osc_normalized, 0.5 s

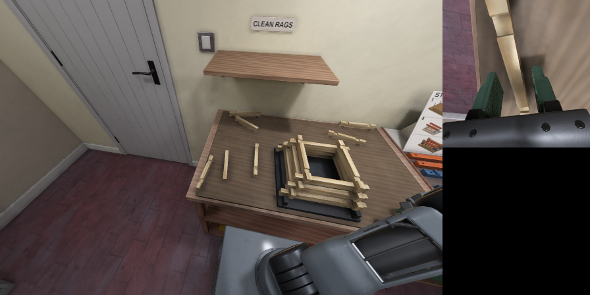R 310 -439 850, 0 0 -100, 94 35 0, 41. Base. Camera 17 182 1398, 66 13 -74, 20 -98 0

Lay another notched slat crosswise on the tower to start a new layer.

[0.001, -0.003, -0.086, 0.000, 0.000, 0.000, 0.12, 0.000, 0.000, 0.000]
